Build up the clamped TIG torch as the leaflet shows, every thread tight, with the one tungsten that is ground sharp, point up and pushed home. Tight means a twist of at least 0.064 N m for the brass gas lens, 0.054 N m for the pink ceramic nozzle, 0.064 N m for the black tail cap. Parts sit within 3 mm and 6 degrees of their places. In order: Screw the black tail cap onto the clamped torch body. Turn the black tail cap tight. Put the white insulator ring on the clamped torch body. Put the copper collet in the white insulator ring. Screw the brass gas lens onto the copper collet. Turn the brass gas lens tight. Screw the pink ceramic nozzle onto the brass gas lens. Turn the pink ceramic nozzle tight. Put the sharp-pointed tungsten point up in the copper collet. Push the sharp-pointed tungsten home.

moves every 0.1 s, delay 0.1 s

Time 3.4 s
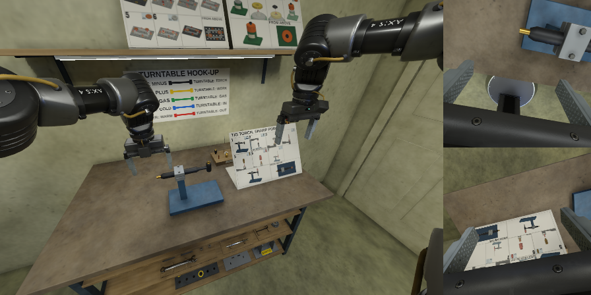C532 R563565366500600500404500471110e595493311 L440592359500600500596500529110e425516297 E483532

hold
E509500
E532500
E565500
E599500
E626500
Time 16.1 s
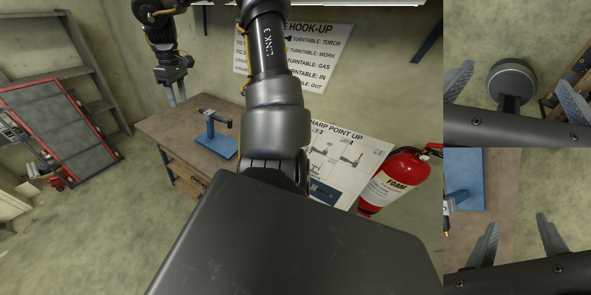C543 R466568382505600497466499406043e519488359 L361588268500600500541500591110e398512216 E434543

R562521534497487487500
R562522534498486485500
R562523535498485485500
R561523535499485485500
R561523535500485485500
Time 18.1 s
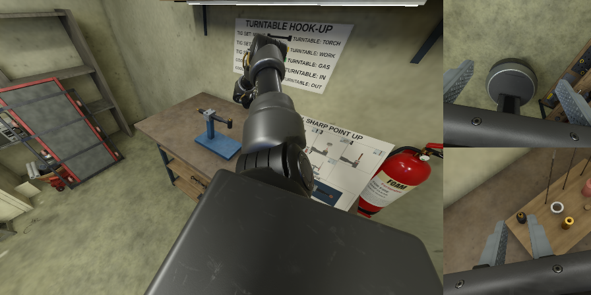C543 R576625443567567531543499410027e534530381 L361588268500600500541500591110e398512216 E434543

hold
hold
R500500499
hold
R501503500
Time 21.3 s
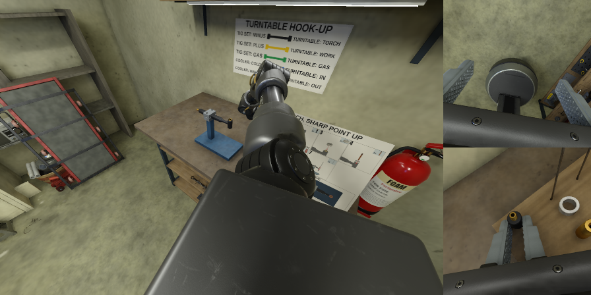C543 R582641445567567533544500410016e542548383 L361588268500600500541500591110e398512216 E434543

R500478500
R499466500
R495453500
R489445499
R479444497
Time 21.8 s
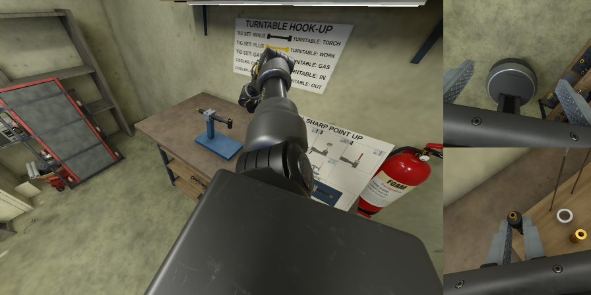C543 R582629445567567533544500410016e542536381 L361588268500600500541500591110e398512216 E434543

R469449493500500500500e481457490
R459457484500499500500
R454467473500497500500
R454477461499497499500
R456486451499497499500
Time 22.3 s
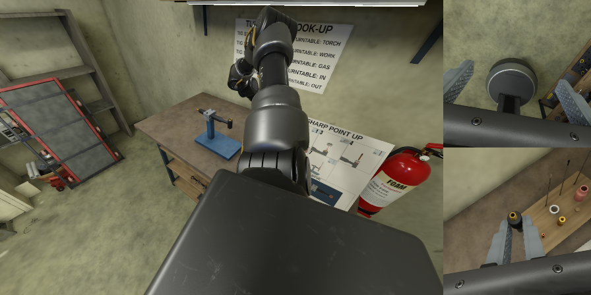C543 R566605439566567535546501411016e535514375 L361588268500600500541500591110e398512216 E434543

R458493444499497500500e483476488
R462499442499497500500e481481490
R463504440499497500500e475487493
R464508440499497500500e468494496
R462512442500496500500e458500498
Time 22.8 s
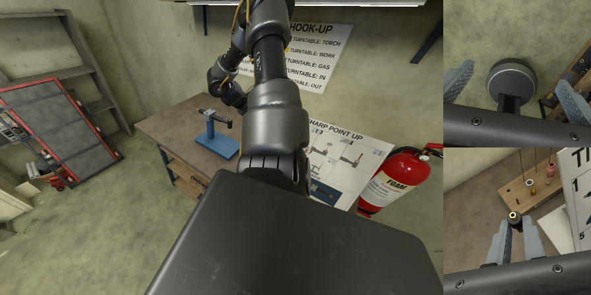C543 R545601412564567538551500414016e526503370 L361588268500600500541500591110e398512217 E434543

R459516446500496500500e447506499
R457520456499497500500e440512498
R456522470498498500500
R456524487499498501500
R456526504499498501500
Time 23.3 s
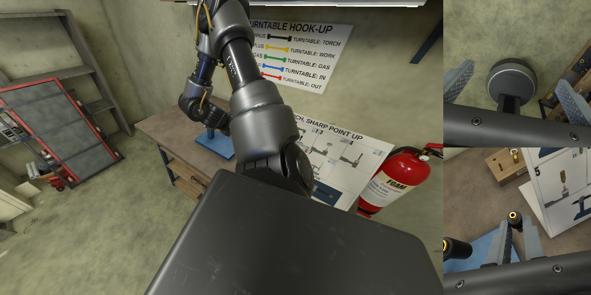C543 R525609389562566542556500417016e500506368 L361588268500600500541500591110e398512217 E434543

R460525518
R466522528e485525506
R478516530500499501500e501522511
R492511526
R501506517
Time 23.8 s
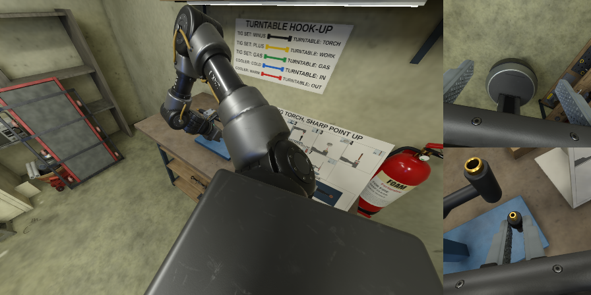C543 R508619397561567542557500418016e488517370 L361588268500600500541500591110e398512216 E434543

hold
R501500501
hold
hold
hold
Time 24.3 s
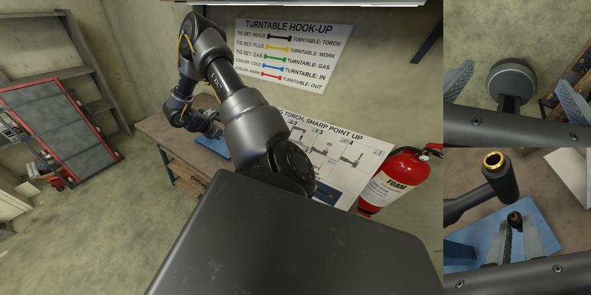C543 R508621402560567543558500418016e489519371 L361588268500600500541500591110e398512217 E434543

hold
hold
R501500499
hold
hold
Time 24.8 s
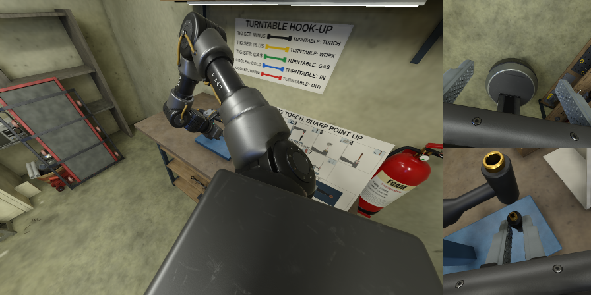C543 R508621402561567543558500418016e489519371 L361588268500600500541500591110e398512217 E434543

R500500500
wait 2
R502499501
R504499502
R505499503
R505498503
R505498504
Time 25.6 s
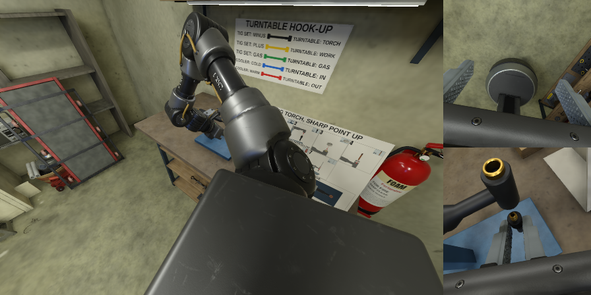C543 R509621403561567543558500418016e491519372 L361588268500600500541500591110e398512216 E434543

R505498503
R505498503
R504498503
R503496502500500499500
R501495501
